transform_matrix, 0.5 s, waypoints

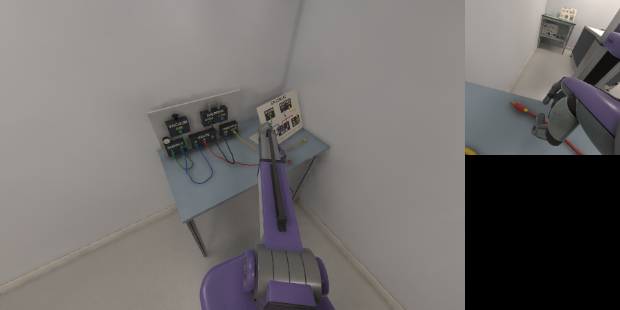R 543 -390 43, 6 -40 -91, -100 2 -8, 5, tips 17 30 104, 18 66 105, 6 36 87, -8 31 78, -18 32 71. Base. Camera 31 140 775, 65 -26 -72, -37 -93 0
matrix: -0.054 -0.997 0.062 0.543 -0.915 0.025 -0.403 -0.390 0.400 -0.078 -0.913 0.043; gripper: 0.005; thumb: 0.017 0.030 0.104; index: 0.018 0.066 0.105; middle: 0.006 0.036 0.087; ring: -0.008 0.031 0.078; little: -0.018 0.032 0.071
base: 0.000 0.000 0.000

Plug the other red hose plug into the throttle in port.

matrix: -0.145 -0.989 0.019 0.541 -0.905 0.125 -0.408 -0.433 0.401 -0.076 -0.913 0.010; thumb: 0.016 0.030 0.105; index: 0.017 0.066 0.105; middle: 0.006 0.036 0.086
